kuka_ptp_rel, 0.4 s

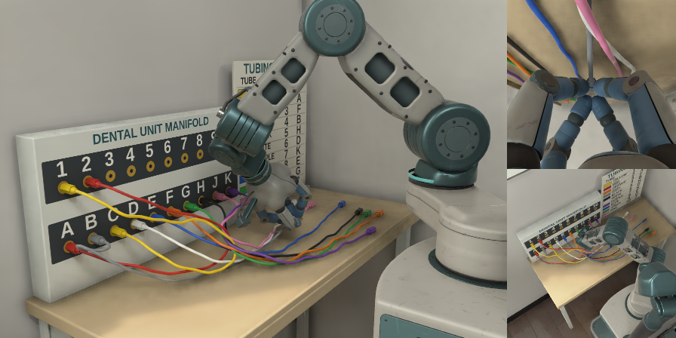R joints 50 -87 41 108 55 50 48, 475 -145 868, -7 -70 -71, 67 -56 49, 9, tips 0 -17 157, 17 0 157, 0 11 154, -9 0 154. Torso joints 565. Camera -70 745 1212, 58 -79 -23, -81 -59 -1

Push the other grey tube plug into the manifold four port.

PTP_REL {A1 -0.26, A2 -7.23, A3 -13.10, A4 8.81, A5 4.58, A6 5.27, A7 -2.77}
GRIP(0.0)
SET_thumb({thumb_x 0.0, thumb_y 1.3, thumb_z -1.0})
SET_index({index_x -1.2, index_y 0.0, index_z -1.3})
SET_middle({middle_x 0.0, middle_y -1.8, middle_z -0.9})
SET_ring({ring_x 1.0, ring_y 0.0, ring_z -0.8})
